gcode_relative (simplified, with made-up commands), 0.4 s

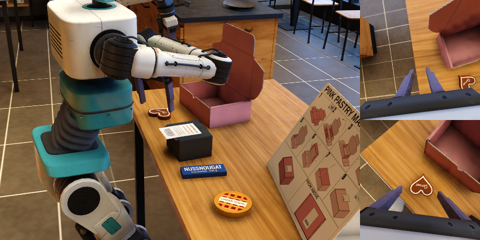R 284 85 850, 18 10 -98, 50 -87 1, 120. L 450 294 957, 21 0 -98, -17 -98 -4, 40. Base. Camera -294 -1344 1511, 39 82 -43, 91 -42 1

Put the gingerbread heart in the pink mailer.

T1 G91 G1 X0.2 Y-0.2 Z-3.5
